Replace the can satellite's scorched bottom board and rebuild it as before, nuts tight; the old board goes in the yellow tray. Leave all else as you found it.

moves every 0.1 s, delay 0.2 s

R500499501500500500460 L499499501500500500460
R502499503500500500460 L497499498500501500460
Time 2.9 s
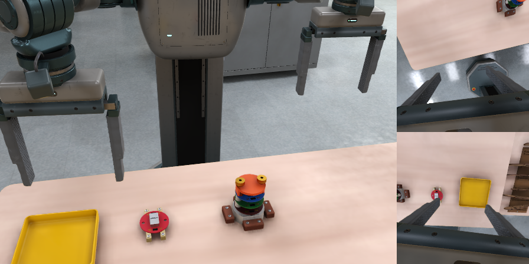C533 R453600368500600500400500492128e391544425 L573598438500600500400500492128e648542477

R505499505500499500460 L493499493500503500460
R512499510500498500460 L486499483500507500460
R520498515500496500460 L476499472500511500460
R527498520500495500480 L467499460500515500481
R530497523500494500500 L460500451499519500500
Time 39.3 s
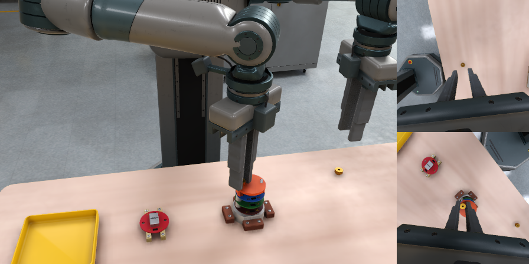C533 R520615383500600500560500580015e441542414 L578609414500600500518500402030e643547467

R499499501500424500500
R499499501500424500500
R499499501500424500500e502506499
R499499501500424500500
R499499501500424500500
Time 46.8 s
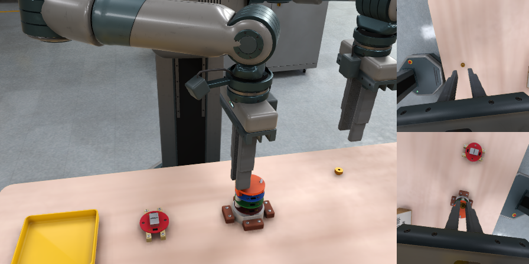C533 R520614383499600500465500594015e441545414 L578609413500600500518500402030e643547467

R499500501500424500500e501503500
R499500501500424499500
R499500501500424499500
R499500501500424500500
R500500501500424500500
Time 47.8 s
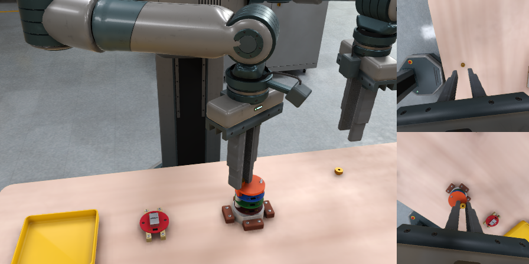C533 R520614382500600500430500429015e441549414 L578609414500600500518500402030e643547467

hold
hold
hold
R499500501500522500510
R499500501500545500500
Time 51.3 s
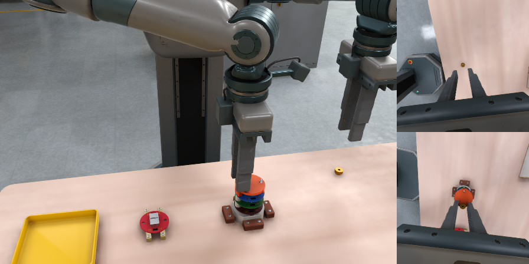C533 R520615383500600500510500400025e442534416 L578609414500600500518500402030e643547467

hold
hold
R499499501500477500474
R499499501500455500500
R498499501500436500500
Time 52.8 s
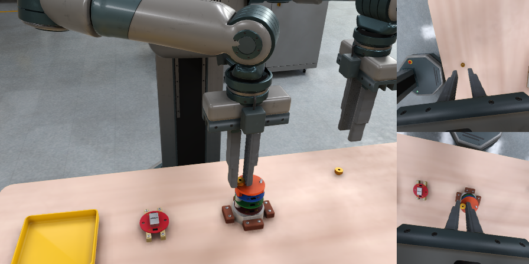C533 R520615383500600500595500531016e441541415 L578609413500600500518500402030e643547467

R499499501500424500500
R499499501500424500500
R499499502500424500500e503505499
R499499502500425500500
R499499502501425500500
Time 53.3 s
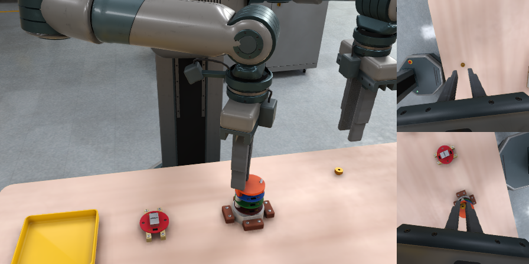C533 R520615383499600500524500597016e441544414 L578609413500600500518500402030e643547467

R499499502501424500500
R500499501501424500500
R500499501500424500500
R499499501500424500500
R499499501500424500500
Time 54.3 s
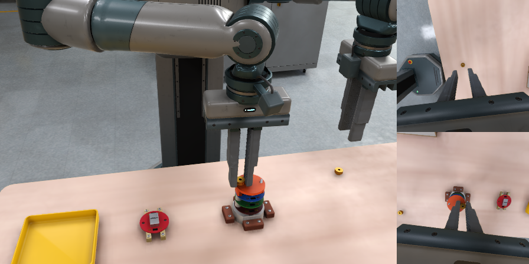C533 R520615383500600500402500479016e440548414 L578609414500600500518500402030e643547467

R499499501500447500500
R498499501500469500500
hold
hold
hold
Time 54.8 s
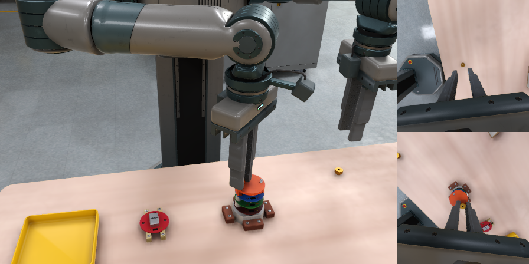C533 R520614383500600500443500418016e440550414 L578609414500600500518500402030e643547467

hold
R499499501500522500510
R499499501500545500500e504496500
R499498501500564500500
R499498501500572500500
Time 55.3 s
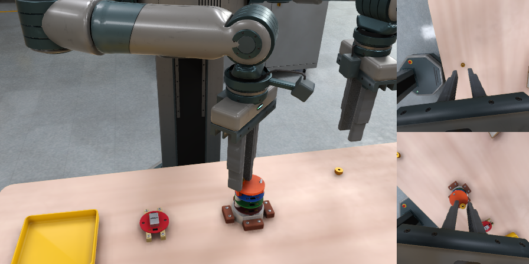C533 R520615383500600500437500422026e440550414 L578609414500600500518500402030e643547467

R499499501500574500500
R499499501500575500500
R499499501500576500500
R499499502500576500500
R499499502500576500500
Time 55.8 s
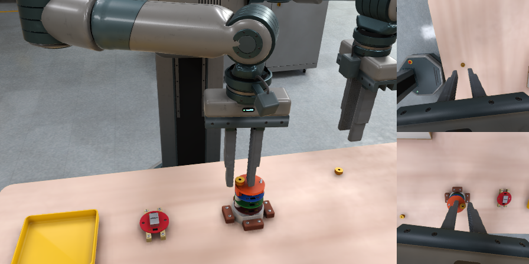C533 R520614383500600500400500506026e440548414 L578609413500600500518500402030e643547467

R499499501500576500500
R499499501500576500500e503494501
R499499501500576500500
R499499501500576500500
R499499501500576500500
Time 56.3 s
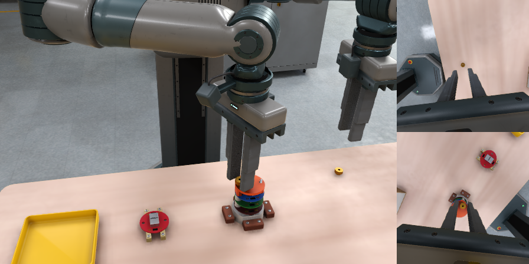C533 R520615383499600500453499588026e441546414 L578609414500600500518500402030e643547467

R499499501499576500500
R499498501499576500500
R499498501499576500500
R499499501500576500500
R499499501500575500500
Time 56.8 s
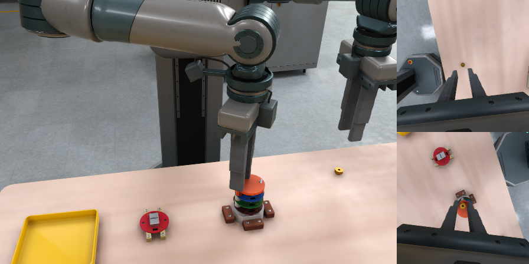C533 R520614383499600500550500587026e441543414 L578609413500600500518500402030e643547467

R499499501500575500500
R499499501500576500500e502491502
R499499501500576500500
R499499501499576500500
R499499501500576500500
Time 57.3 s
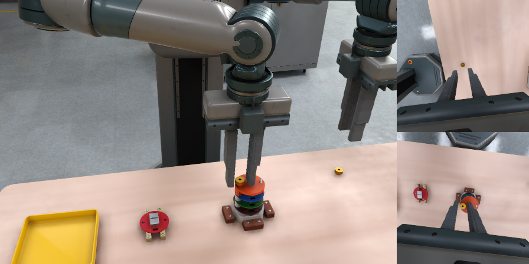C533 R520614383500600501600500504026e441541415 L578609413500600500518500402030e643547467

R499499501500576500500
R499499500500576500500
R499499501500576500500
R499499501500572500500
R499499501500553500500
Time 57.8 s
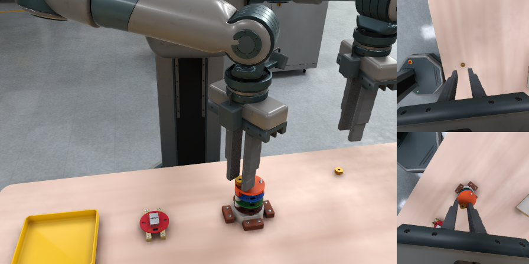C533 R520614383500600500556500417026e442537416 L578609413500600500518500402030e643547467

R499498501500531500500
hold
R499499501
hold
hold
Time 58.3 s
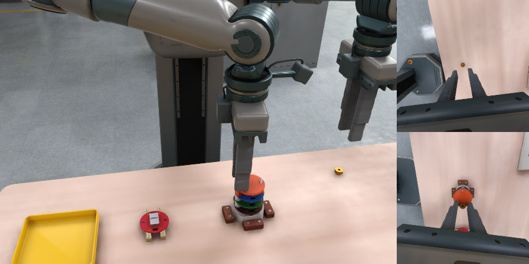C533 R520614383500600500503500400026e442534416 L578609414500600500518500402030e643547467

R499499501500478500474
R499499501500456500500
R499499501500438500500
R499499501500430500500
R499499501500428500500
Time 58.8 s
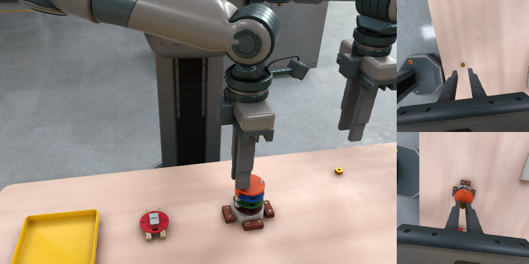C533 R520614383500600500527500404015e442535416 L578609414500600500518500402030e643547467

R499499501500426499500
R499499501500426499500
R499499501500426499500
R499499501500426500500e501508499
R499499501500426500500
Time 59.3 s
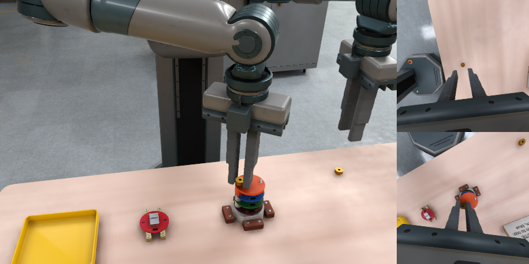C533 R520614383500600500595500468015e441539415 L578609413500600500518500402030e643547467

R499499501500426500500
R499499501500426500500
R499499501500426500500
R499499501500426500500
R499499501500426500500
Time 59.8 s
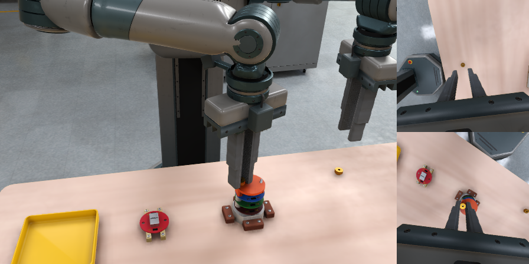C533 R520614383499600500579500561015e441542415 L578609414500600500518500402030e643547467

R499499502500426500500
R499499502500426500500
R499499502500426500500
R499499501501426500500
R499499501501426500500
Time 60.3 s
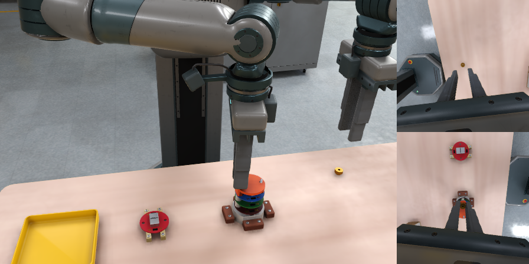C533 R520614383499600499492501600015e441545414 L578609413500600500518500402030e643547467

R499499501501426500500
R499499501500426500500
R499499501500426500500
R499499501500426500500
R499499501500426500500e501503500
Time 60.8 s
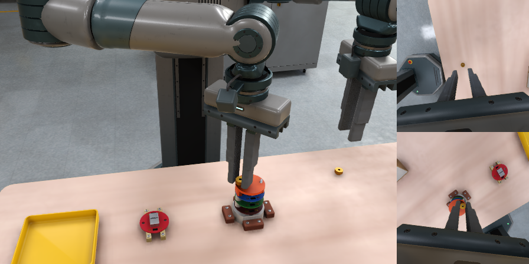C533 R520614383500600500412500548015e441547414 L578609413500600500518500402030e643547467

R499499501500426500500
R499499502500430500500
R499498502500436500500
R499498501500444500500
R499497501500454500500
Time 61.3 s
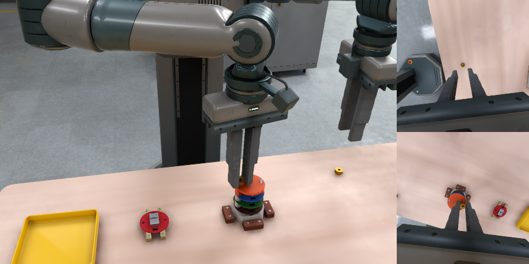C533 R520614383500600500411500455015e440548414 L578609414500600500518500402030e643547467

R499497501500468500500
hold
hold
hold
hold
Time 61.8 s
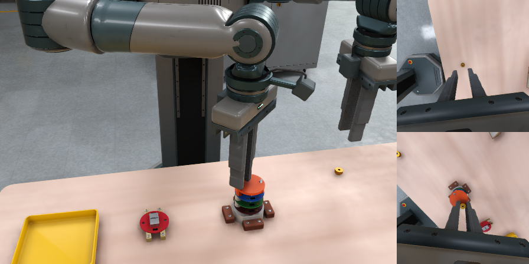C533 R520614383500600500444500417015e440549414 L578609413500600500518500402030e643547467

hold
R499498501500521500510
R499499501500542500500
R499500501500559500500
R499501501500566500500
R499501501500569500500
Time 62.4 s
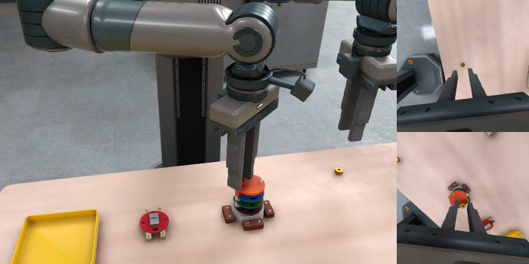C533 R520614383500600500432500427025e440549414 L578609414500600500518500402030e643547467

R499500501500570500500
R499500501500570500500
R499499501500566500500e502495501
R499499501500549500500
R499499501500529500500
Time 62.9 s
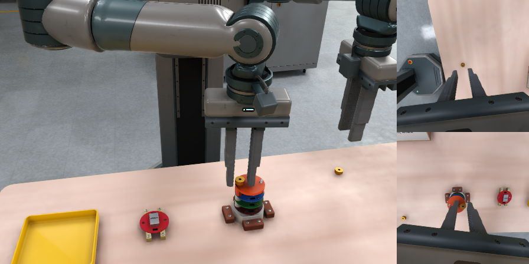C533 R520614383500600500400500508025e441548414 L578609413500600500518500402030e643547467

hold
hold
hold
hold
R499498502500482500474
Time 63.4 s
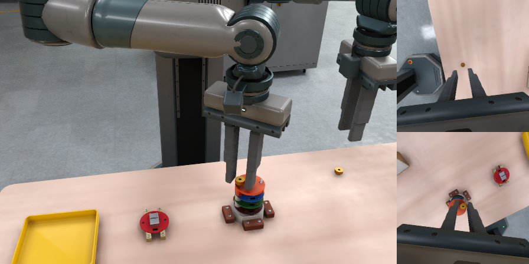C533 R520614383499600500413499549025e441547414 L578609414500600500518500402030e643547467

R499498502500463500500
R499498502500447500500
R499498501500441499500
R500498501500439499500
R500498501500439499500
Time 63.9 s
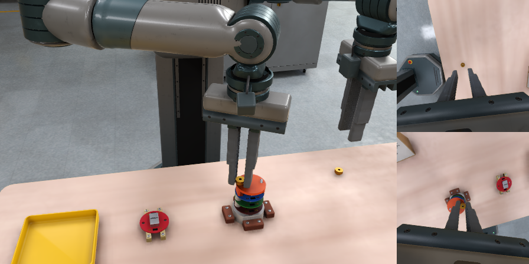C533 R520614383499600500403499523015e441547414 L578609413500600500518500402030e643547467

R500498502500439500500
R499497502500441500500
R499497502500446500500
R499498501500454500500
R499498501500469500500
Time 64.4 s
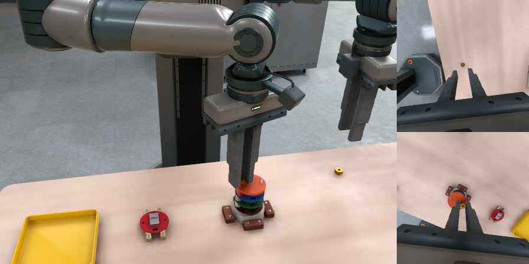C533 R520614383500600500417500445015e441549414 L578609414500600500518500402030e643547467

hold
hold
hold
hold
hold
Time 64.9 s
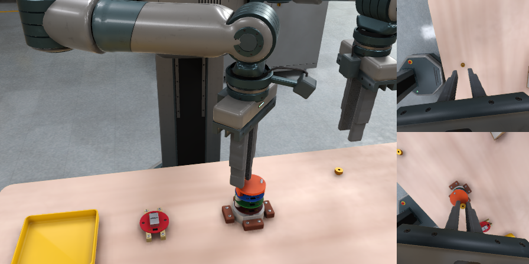C533 R520614383500600500446500416015e441549414 L578609414500600500518500402030e643547467

R499492501 L499499501500500500539
R498485501500501500500
R494477502500507500500
R487474504500515500500
R476480507500528500500
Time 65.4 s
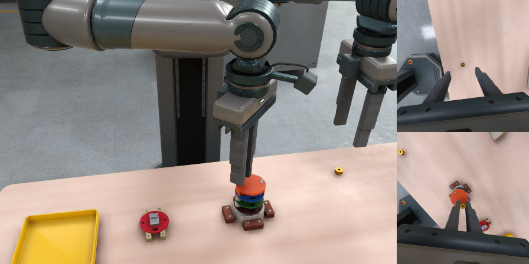C533 R520611383500600500446500416015e441549414 L578609413500600500518500402069e643547467

R466487510500541500500 L497498500
R457494512500552500500e457492503 L493498498
R452497513500559500500e454493504 L486499493
R449499514500563500500e451494506 L473499486
R448499514501565500500e451494508 L460500478
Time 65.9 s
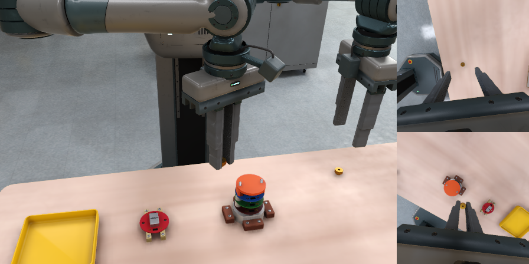C533 R510606386500600499414500449015e431544414 L577609413500600500518500402069e642547467

R448499514501566500500 L448500472
R448499514501566500500 L440500467
R448499515500566500500 L436500465
R448500515500566500500 L434500464
R448506515500565500500 L434500464
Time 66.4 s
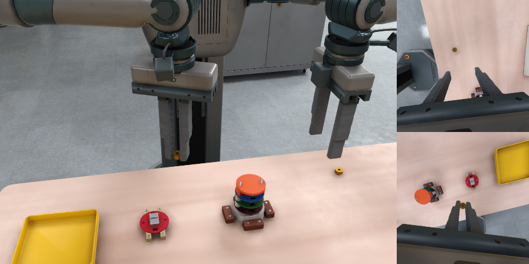C533 R490606390500600500405500532015e412541418 L560609403500600501518501402069e631546454

R450515514501563500500e455503517 L434501465
R457531513501556500500 L438501466
R465546511500546500500 L443501469
R476558508500532500500 L455500475
R485560505500519500500 L468500483
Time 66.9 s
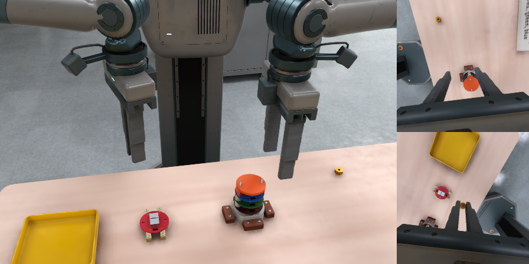C533 R471611396500600500460500592015e393541424 L535610389501600501518501402069e608546437

R493550503500510500500 L482499490
R498537503 L492499496
R500521502 L497499499
hold
hold
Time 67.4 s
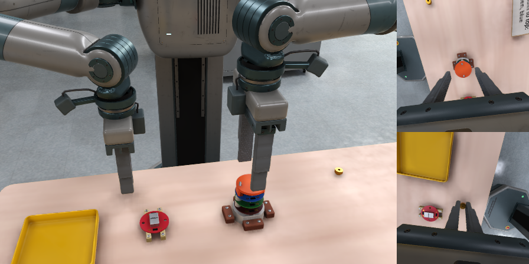C533 R466631397500600501482499598015e387552426 L525610384500600501518501402069e595546431

hold
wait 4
R502499501 L502499501
hold
hold
hold
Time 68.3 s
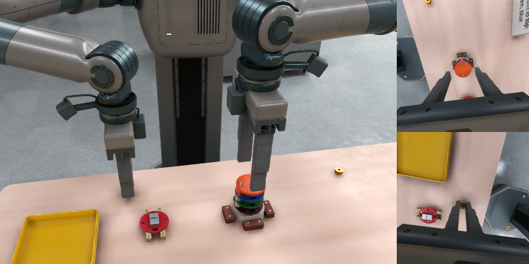C533 R466633397500600500482500598015e387554426 L524610383500600500518500402069e595546431

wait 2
R500500501
R500502501
R500504501
R500505501
R500505501
R501505501
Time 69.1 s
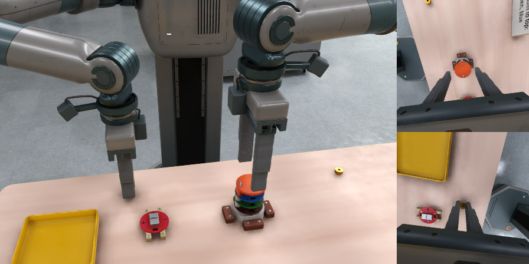C533 R467633397500600500482500598015e388554425 L525610383500600500518500402069e595546431

R500499501
hold
hold
hold
hold
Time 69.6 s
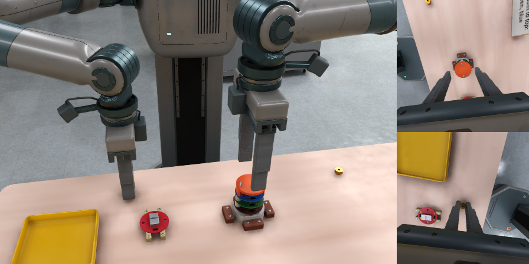C533 R467634397500600500482500598015e388555425 L525610383500600500518500402069e595546431

hold
R501499501500500500514 L501504501
R501498501 L501511502
R501493501 L501521502
R501485501 L501528502
R500469501 L501533502
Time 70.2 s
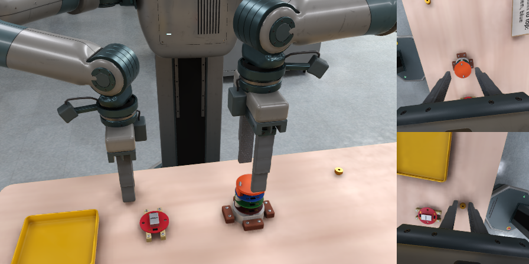C533 R467634397500600500482500598029e388555425 L525611383500600500518500402069e595547431

R500455501 L501534501
R500444501 L501530501
R500442501 L501524502
R501451501 L500514501
R501463501 L500507501
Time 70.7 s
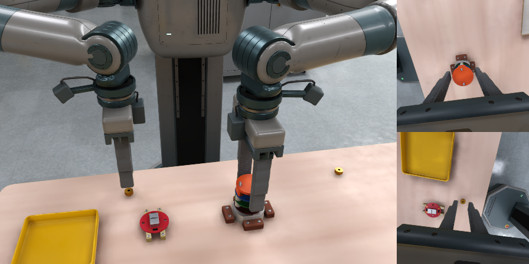C533 R467623397500600500482500598029e387549426 L525623384500600501518501402069e596554430

R501478501 L500502501
R500488501
hold
hold
hold
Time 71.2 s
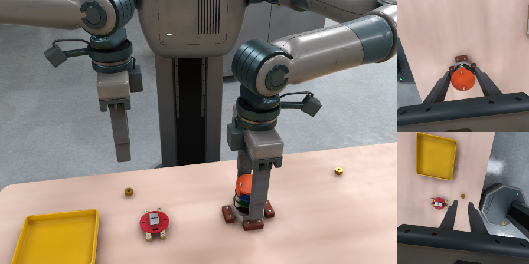C533 R467609397500600500482500598029e387542427 L525627384500600500518500402069e596556430

hold
L500499501500500500460
L500499501500500500460
L500499501500500500460
L500499501500500500490
